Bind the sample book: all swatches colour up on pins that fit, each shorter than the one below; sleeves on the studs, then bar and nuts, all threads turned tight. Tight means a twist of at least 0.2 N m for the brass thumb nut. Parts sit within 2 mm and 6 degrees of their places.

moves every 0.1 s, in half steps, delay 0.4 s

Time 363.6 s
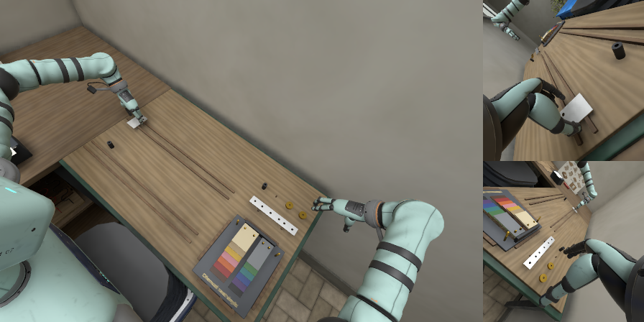C558 R580644295500600500421500561080t513490603i518589604m503590605e553611229 L414678401501600499420502560035t513493605i513428606m505464562e353612364

hold
Lt500498500i500502500e502512499
Lt500492500i500507500
Lt500488500i500511500
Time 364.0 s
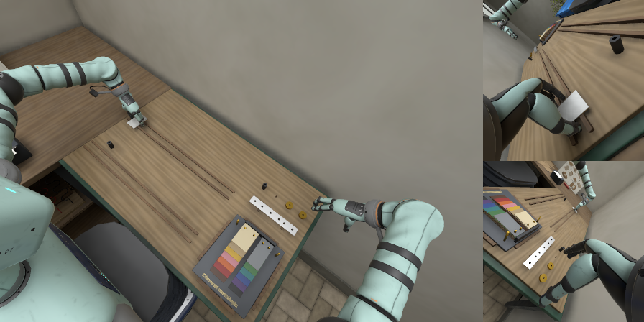C558 R580644295500600500421500561080t513490603i518589604m503590605e553611229 L414682401501600499420502560035t513493605i513428606m505464562e353616364

Lt500489500i500511500
Lt500498500i500503500
Lt501493499i501508499m500500498
Lt501487497i501513497m500500497
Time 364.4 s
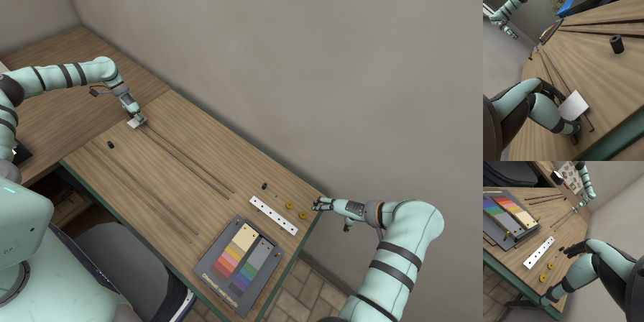C558 R580644295500600500421500561080t513490603i518589604m503590605e553611229 L414681401501600499420502560030t513490605i513432606m505464562e353618363

L499496498t501486497i501514497
L499490496t501483497i501516497m500500497
L499482496m500500497
L499470498i502516497
L502456495m500500497
L516442481
